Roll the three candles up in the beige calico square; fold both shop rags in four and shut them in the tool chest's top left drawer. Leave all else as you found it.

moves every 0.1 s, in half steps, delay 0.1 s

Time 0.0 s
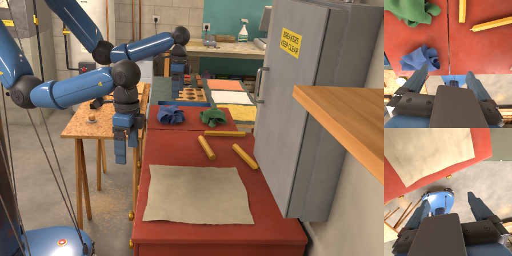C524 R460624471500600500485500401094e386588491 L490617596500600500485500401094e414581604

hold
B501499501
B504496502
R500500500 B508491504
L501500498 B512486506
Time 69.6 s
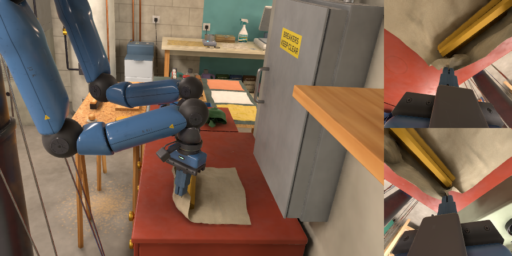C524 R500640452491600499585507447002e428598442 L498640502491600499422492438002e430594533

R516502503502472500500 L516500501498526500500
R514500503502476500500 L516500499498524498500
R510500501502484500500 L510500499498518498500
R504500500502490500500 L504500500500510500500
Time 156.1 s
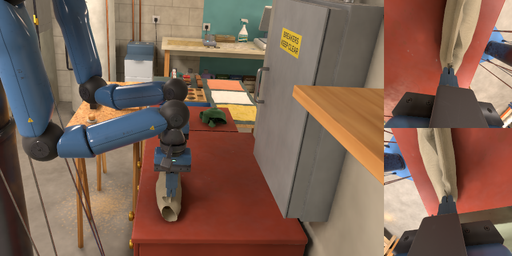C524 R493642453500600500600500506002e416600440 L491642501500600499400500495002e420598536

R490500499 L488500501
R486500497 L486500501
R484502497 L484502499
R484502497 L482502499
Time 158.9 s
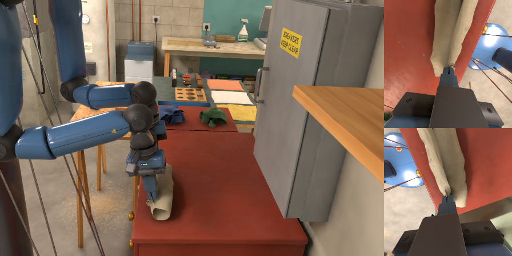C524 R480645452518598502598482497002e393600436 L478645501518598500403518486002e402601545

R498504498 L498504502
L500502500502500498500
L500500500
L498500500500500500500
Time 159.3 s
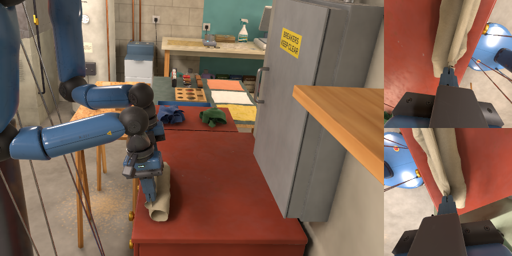C524 R480646452520598502598480498002e390600436 L477646501521598501403520486002e401601546

hold
R500500500500502500510 L500500502500500500510
R500500500500502500504 L500500502500500500504
R500500498500500500507 L498500500500500500507
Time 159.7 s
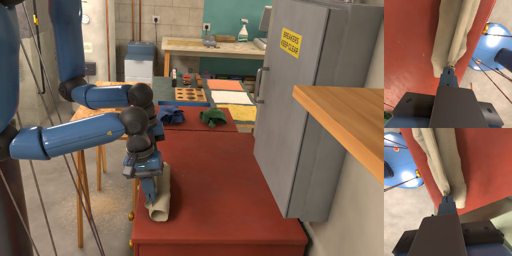C524 R480646452520598502598480497002e390600436 L477646501521598500403520486002e400601546

R498500498
R494498500500500500503 L496498500500500500504
R494498500 L494498500
R494498498500500498515 L494498500500500500519
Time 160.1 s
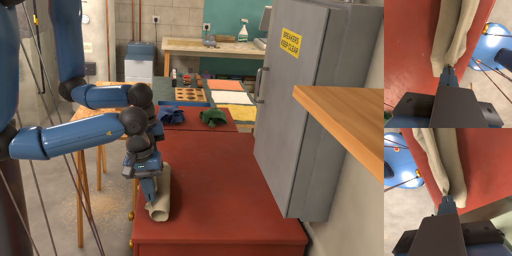C524 R479646451520598502598480497013e389600436 L477646501521598500403520486005e400601546

R496496498 L496494500
R496490498500500500504 L496490500500500500504
R498480498 L498480500
R498472500500500500506 L500472500500500500506
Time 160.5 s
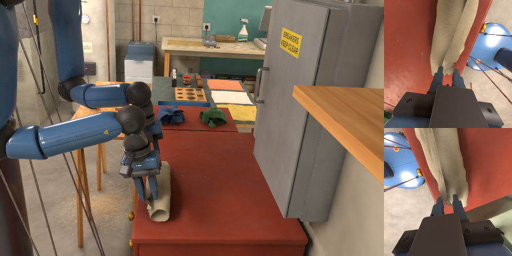C524 R478644451521598502598479497025e389599435 L475644502520598500403520486025e399601546

R500468500 L502468500
R502470502498498502514 L504470498500500502514
R506476505498496506500 L508476495500502504500
R513484511499496508518 L511484491500504506518
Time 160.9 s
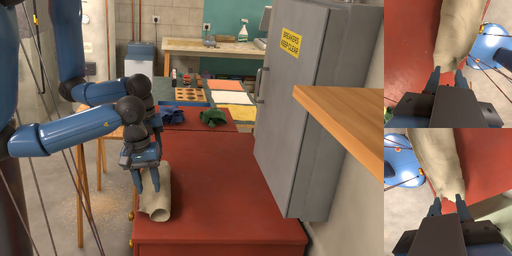C524 R478638451521598502598480498044e390600436 L476638501520598500403520486044e401601545

R517492513499494508500 L517492487501506508500
R519496514499494510521 L521496484501508510521
R517498517499494510500 L521498484501508510500
R515498515499494508509 L517496487501506510509
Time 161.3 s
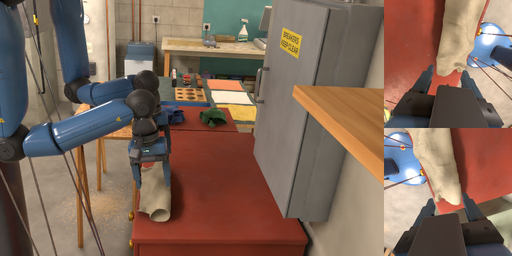C524 R482636454514599501599486502075e399601437 L479636499514599500401514491076e407601541

R511496511498494506500 L511496491501504508500
R507496507500496504500 L507498493500502504500
R502498504500498502500 L504498498500502502500
hold
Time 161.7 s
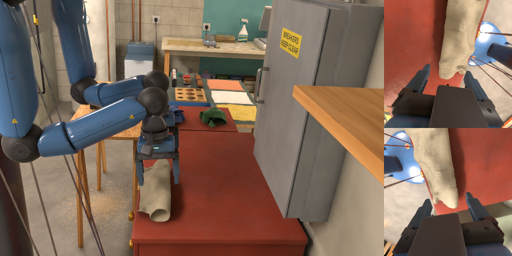C524 R484635456509600501599491506084e405601438 L482636496509600500401509494085e413600538

R500500500
hold
L500500498
R500504502 L502504496
R502510506500500502497 L504510494500500502497
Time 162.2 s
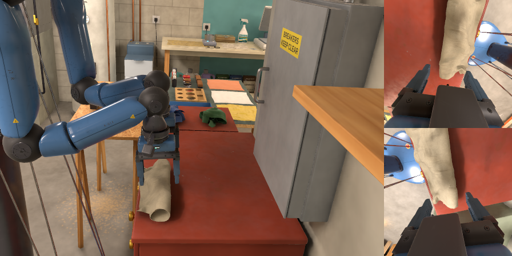C524 R485635457509600501599491506084e405601439 L483635496508600500400508495085e413600537

R505518512500500506500 L505516490500500504500
R509524517501500508500 L507524485498500506500
R510530519499500508495 L511530481499500508497
R510532521499500508496 L511534481499500508495
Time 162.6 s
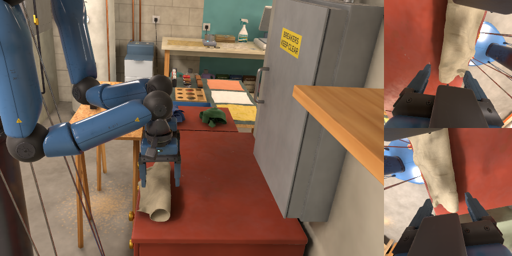C524 R486639459505600501600495506081e408601439 L484639494505600500400505495082e415599536

R509532517500500506500 L509532485498500506500
R507530511 L505530490500500504500
R500528506500500502500 L502528494500500502500
R500526502500500500497 L500526496
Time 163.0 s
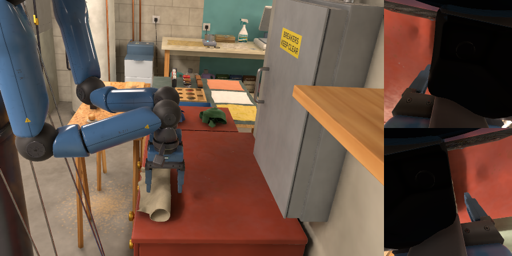C524 R488647463500600500600500506077e412601440 L486647490500600500400500495077e419598534

R500526502 L500526500
R500526500 L500526500500500500497
R502524500 L500524500
R500520502 L502520498
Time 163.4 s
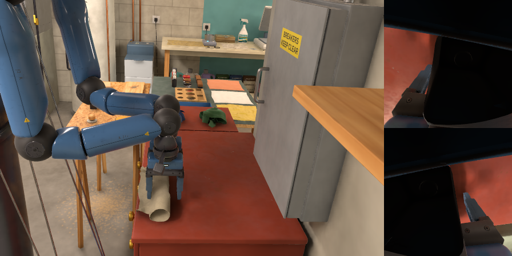C524 R488652463500600500600500506074e411601440 L486652490500600500400500495077e419598534

R500514502 L502516498
R500510500 L500510500
hold
L500506502
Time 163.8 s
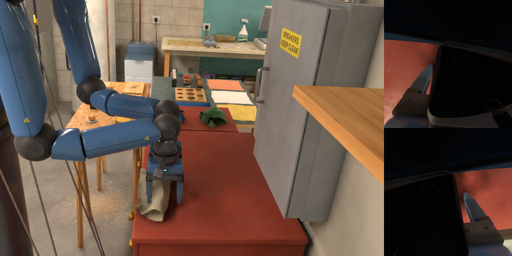C524 R488656463500600500600500506075e411601440 L486655490499600500400499495074e419598533

R502500500500500500500
hold
hold
hold
R502502500500500500497
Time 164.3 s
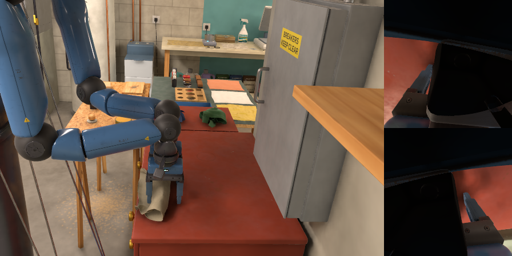C524 R488656463500600501600500506075e411601440 L486655490499600499400499495074e420598533

hold
L500506502500500498496
hold
R502500500500500500496
L502504502502500498497
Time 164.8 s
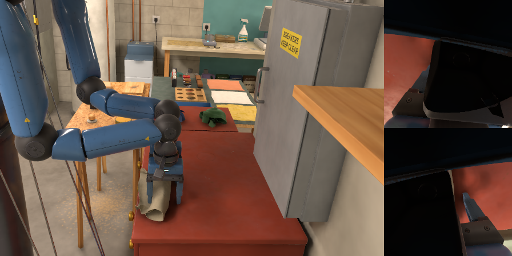C524 R488656463499600501600501506068e412601440 L486655490499600499400499495070e419598534

R502502500500500498496
L502506500500500498496
R500500500500500500500
L500504502500500500497
